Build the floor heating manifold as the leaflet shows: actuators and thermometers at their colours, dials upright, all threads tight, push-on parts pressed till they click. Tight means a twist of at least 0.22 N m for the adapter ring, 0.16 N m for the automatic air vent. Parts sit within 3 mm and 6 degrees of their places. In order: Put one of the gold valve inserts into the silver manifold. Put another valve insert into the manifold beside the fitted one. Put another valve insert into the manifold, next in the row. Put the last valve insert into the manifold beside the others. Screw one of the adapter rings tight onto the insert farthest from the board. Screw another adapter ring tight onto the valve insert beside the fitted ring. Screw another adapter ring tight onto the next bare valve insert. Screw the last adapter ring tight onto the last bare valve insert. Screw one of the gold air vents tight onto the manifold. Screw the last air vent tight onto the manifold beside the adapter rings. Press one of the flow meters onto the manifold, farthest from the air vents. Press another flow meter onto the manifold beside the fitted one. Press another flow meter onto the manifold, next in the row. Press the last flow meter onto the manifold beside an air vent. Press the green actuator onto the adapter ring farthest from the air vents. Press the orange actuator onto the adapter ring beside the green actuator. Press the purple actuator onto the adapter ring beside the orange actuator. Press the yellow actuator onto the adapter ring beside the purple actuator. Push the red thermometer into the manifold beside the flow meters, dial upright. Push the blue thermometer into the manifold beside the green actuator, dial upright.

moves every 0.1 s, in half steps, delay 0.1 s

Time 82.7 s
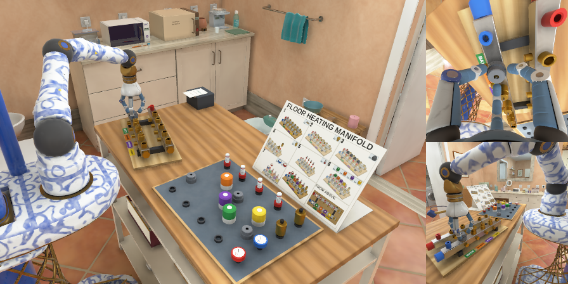C531 R410673600500600500595500469043t500471646i525515646m474515646e368585534

R499498498500394500500
R500498500503394501500
R500500500503394501500e519488495
R500498500502394499500
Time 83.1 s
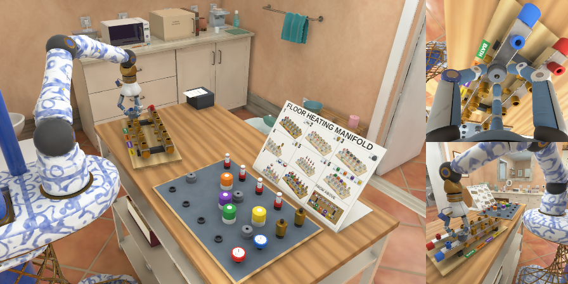C531 R410673600500600500589500545043t500471646i525515646m474515646e373582533

R500498500502394499500
R500498500502394499500
R500500500500394500500
R500498500500394500500e522492496
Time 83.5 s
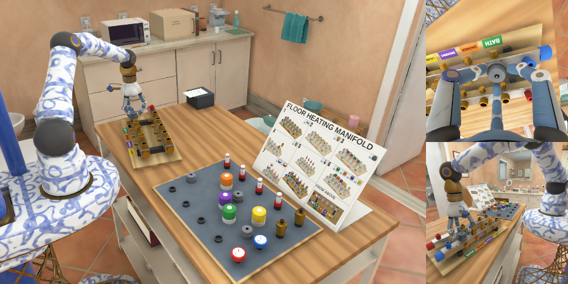C531 R410673600500600500531500595043t500471646i525515646m474515646e377579532

R500498500502394499500
R499498498502394499500
R500498500502394499500
R500498500502394499500
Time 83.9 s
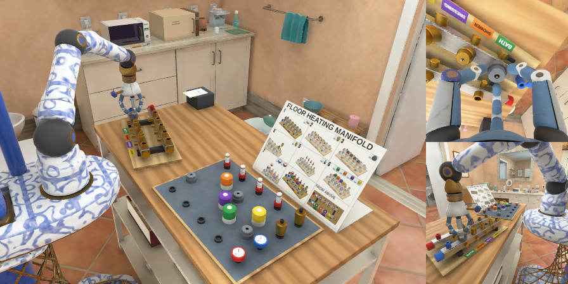C531 R409673600500600500454500589043t500471646i525515646m474515646e382577530

R500500500500394500500e522496496
R500498500500396500500
R500500500503396501500
R500500500503394501500
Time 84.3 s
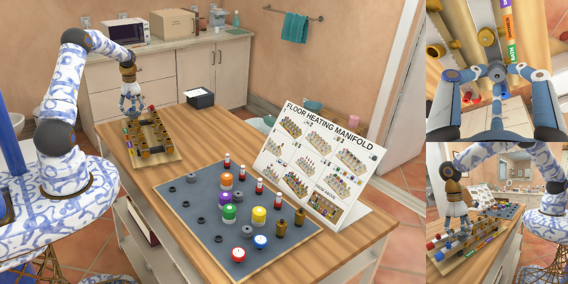C531 R409673600500600500405500531043t500471646i525515646m474515646e388576529

R500502500502394499500t500501500i499499500m502499500e520498497
R500502500502394499500t500503500i497498500m504498500
R499502498502402499500
R502500499502438499500t500503500i497498500m504498500
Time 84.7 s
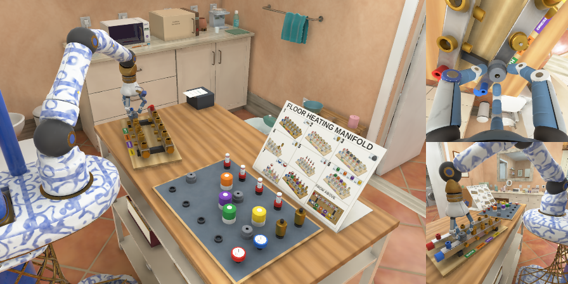C531 R409674600500600500411500455040t500472646i525514646m475514646e393575528

R500500500500478500500t500503500i497498500m504498500
Rt500503500i497498500m504498500
Rt500503500i497498500m504498500
Rt500503501i496498500m504498500
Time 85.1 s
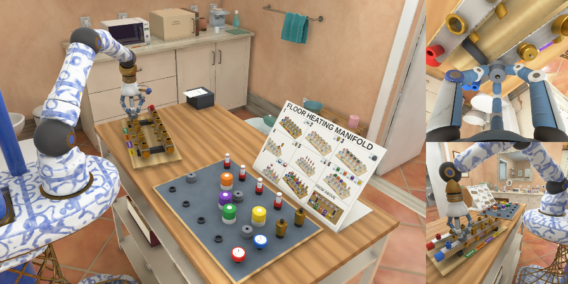C531 R409674600500600500427500432032t500476646i521512646m480512646e395575528

R500502500500508500500t500503501i501501500m500500499
R500502500500546500500t500504498i493496497m507496496
R499502498498586501500t500510495i485492493m515491492
R499502498498606501500t500514492i479489489m520487489e470502505
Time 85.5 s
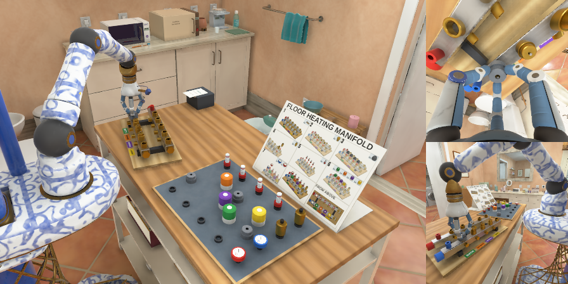C531 R410674600500600500418500443029t500478647i521511646m481512646e394575528

R502500499498612501500
R502500499498612501500
R502500499497612499500i481491490
R500500500497612499500e466508506
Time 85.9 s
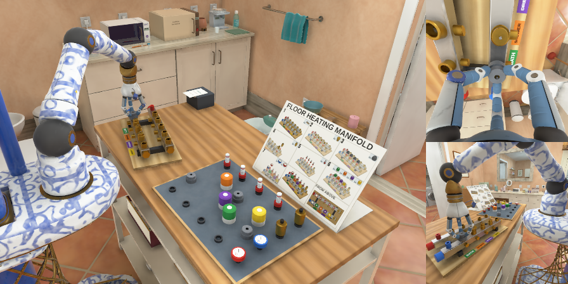C531 R410674600499600500402499519026t500479645i519510646m482510646e389575529

R500500500498612501500
R499500498498612501500
R499502498496610501500
R499502498496610501500e469514509
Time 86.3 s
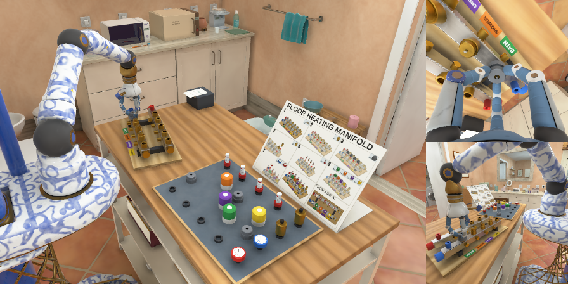C531 R410674600500600501448499585027t500478646i519510646m482510646e383577530

R499502498496612500500
R499502498497610499500
R500502500498610501500
R500502500498612501500m518489490
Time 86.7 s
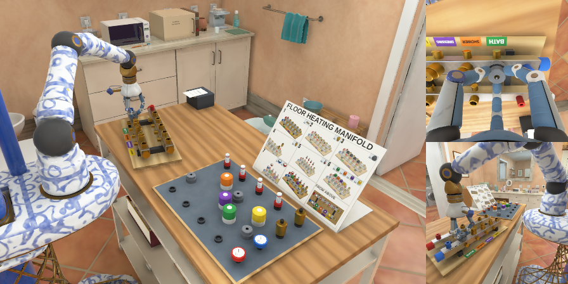C531 R410674600501600500526499596027t500478646i519510646m482510645e377579532

R500502500496612501500e473522508
R500502500499612503500
R500502500498610501500
R500502500498610501500
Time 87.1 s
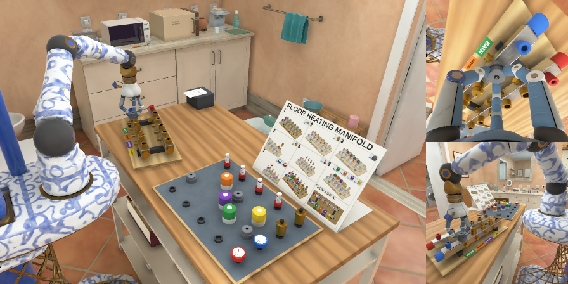C531 R410674600500600500589499546027t500478646i519510645m482509645e372583533

R500502500498612501500e479520508
R500502500499612503500
R500504500498612501500
R500504500498612501500e479524508
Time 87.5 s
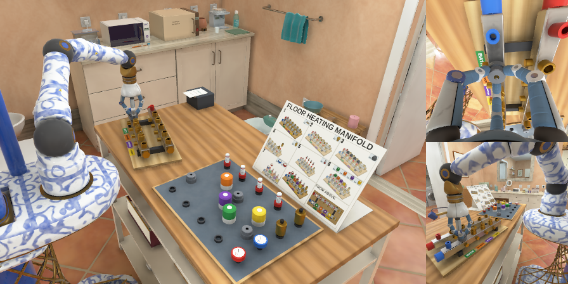C531 R410674600500600500594500466027t500478646i519509645m482510646e367586535

R501504502498604501500
R501504502500568500500t500515493i479495490m516486490
R503504501i476497490m514482490
Ri476499490m513479490
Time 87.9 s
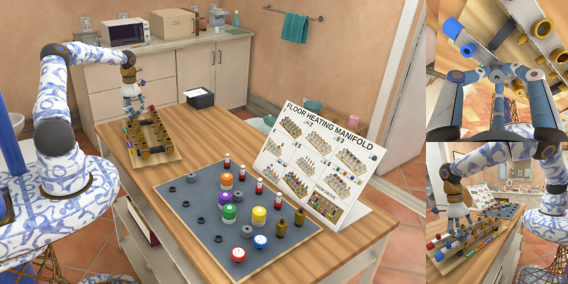C531 R409674600500600500551500414028t500479645i522506645m485515645e364590536

hold
R503504501501506502500i476501490m513478490
R502504499501538502500
R502504499500566500500i476502491m512477490
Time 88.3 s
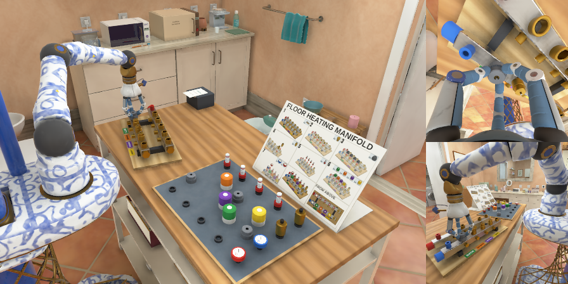C531 R409674600500600500549500413027t500479645i521506645m484515646e364590536

R500504500500552500500
Rm511475489
hold
hold
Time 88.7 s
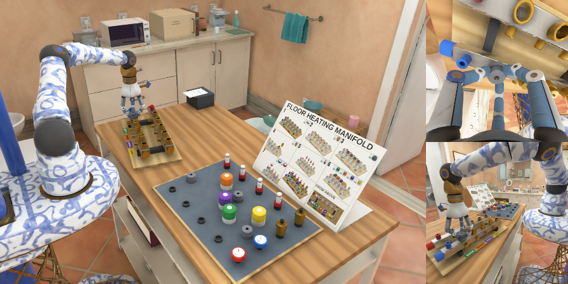C531 R409674600500600500519500402027t500478645i519508645m484515646e363591536

Rt500508497i490498496m507487495
Rt500501500i499500500m501500500
Rt500499500i501501500m499501500
Rt500498500i501501500m498501500
Rt500498500i501502500m497500500
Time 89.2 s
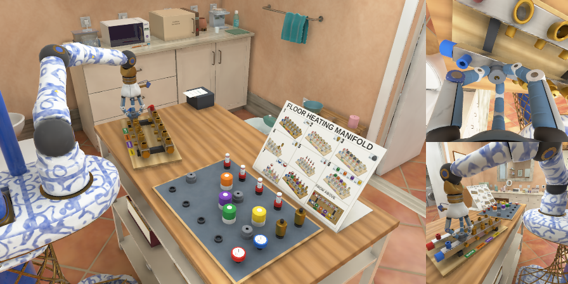C531 R409674600500600500519500402030t500477646i521508646m484517646e363591536

R502502499t500497500i502502500m497500500
Rt500494500i505505500m492501500
Ri505506501m491500501
Rt500497501i503504501m493499501
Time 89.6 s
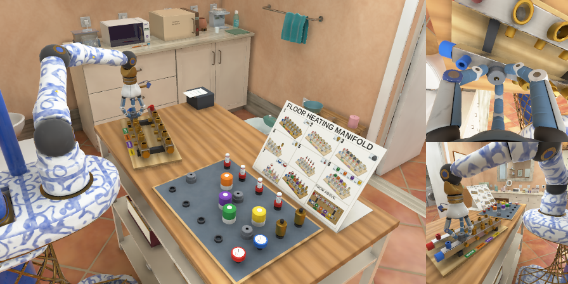C531 R410674600500600500518500402038t500472646i524511646m479517646e363591536

hold
Rm500499500
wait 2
R501474497500492500500e499492496
R505450492500482500500t500498500i501501500m499500500e500478489
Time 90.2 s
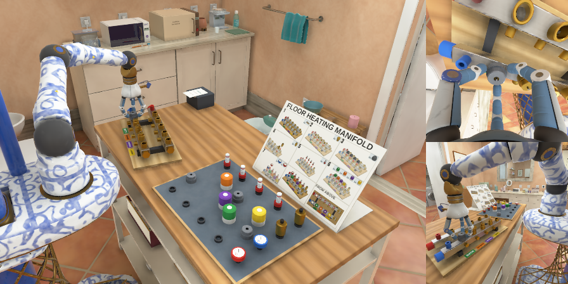C531 R410674600500600500518500402044t500470647i526514646m474516647e363591536

R519444476500470500500
R531454458500456500500
R546466440500442500500i501501500
R556478426500434500500
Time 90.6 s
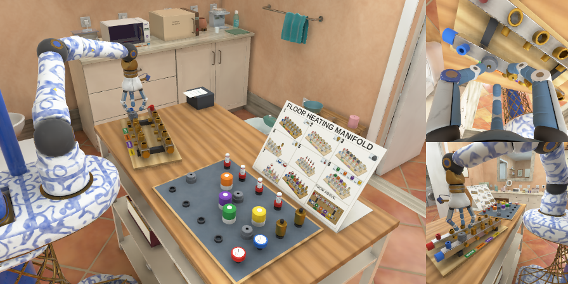C531 R413664595500600500539500408046t500469647i527515647m473515647e364584532

R563492417500432500500
R566502413501430497500e529454470
R566508413501428497500e533460473
R564510414499428498500
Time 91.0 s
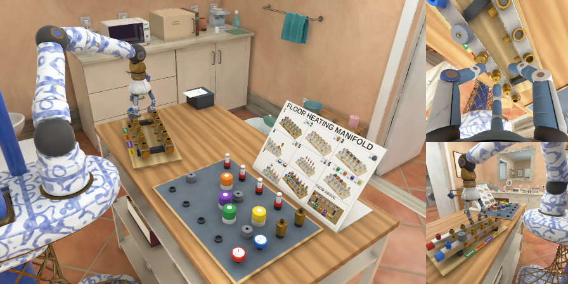C531 R426662578500600501578501438047t500468647i527516647m473515647e369572525

R566512413499428498500
R567514415499428498500
R567512415499428498500
R567512415500428500500
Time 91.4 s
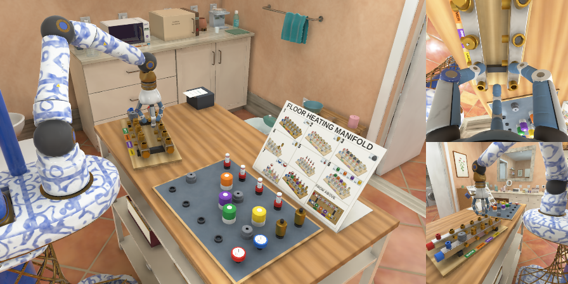C531 R439665559500600501599500487047t500468647i527516647m473515647e380564518

R566512413500428500500
R566512413499428498500e556482473
R566512413499428498500e554488473
R565512416499428498500e558490472
